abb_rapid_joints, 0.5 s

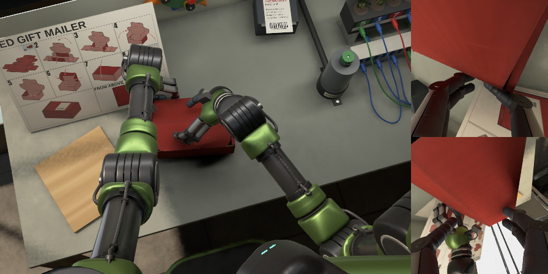R joints -23 -5 106 -8 -57 -110, 498 15 987, 15 61 -78, -86 47 20, 80, tips 0 -49 146, 12 48 147, -12 48 147. L joints -15 35 36 -14 -73 -76, 623 42 867, -3 -44 -90, 8 89 -44, 14, tips 0 16 145, 12 -15 147, -12 -15 146. Torso joints 787. Base. Camera 88 78 2168, 29 -8 -95, -27 -96 0
T_ROB_R: MoveAbsJ [-22.7,-5.3,105.6,-7.6,-57.2,-109.9], vmax, fine, tool0;
T_ROB_R: g_MoveTo 80.0;
T_ROB_R: Set_thumb [0.0,-49.1,145.8];
T_ROB_R: Set_index [11.5,48.1,146.9];
T_ROB_R: Set_middle [-11.5,47.9,146.5];
T_ROB_L: MoveAbsJ [-14.8,35.2,36.2,-14.2,-73.5,-75.5], vmax, fine, tool0;
T_ROB_L: g_MoveTo 14.2;
T_ROB_L: Set_thumb [0.0,16.2,145.2];
T_ROB_L: Set_index [11.5,-15.2,146.7];
T_ROB_L: Set_middle [-11.5,-15.1,146.5];
Set_torso [787.1];
Set_base [0.0,0.0,0.0];

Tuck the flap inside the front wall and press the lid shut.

T_ROB_R: MoveAbsJ [-24.5,-4.9,100.5,-12.2,-54.1,-109.6], vmax, fine, tool0;
T_ROB_R: g_MoveTo 79.5;
T_ROB_R: Set_thumb [0.0,-48.9,145.0];
T_ROB_R: Set_index [11.5,47.0,145.9];
T_ROB_R: Set_middle [-11.5,47.5,146.2];
T_ROB_L: MoveAbsJ [-14.8,35.1,36.4,-14.0,-73.6,-75.6], vmax, fine, tool0;
T_ROB_L: g_MoveTo 14.7;
T_ROB_L: Set_thumb [0.0,16.5,145.0];
T_ROB_L: Set_index [11.5,-15.8,146.5];
T_ROB_L: Set_middle [-11.5,-15.3,146.3];
